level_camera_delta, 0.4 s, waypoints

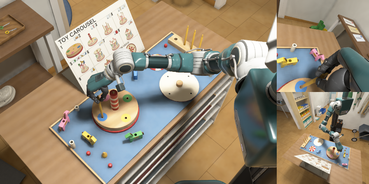R -153 1001 649, -2 100 -7, -99 -2 -11, 1, tips 16 38 124, 24 51 125, 6 55 125, -10 42 60, -21 40 54. Base. Camera 1193, 1 83 56, 100 -1 0

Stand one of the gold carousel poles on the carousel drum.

R498504500500500500499t500505499i499498499m500496498r500499501l500500500 B500500500
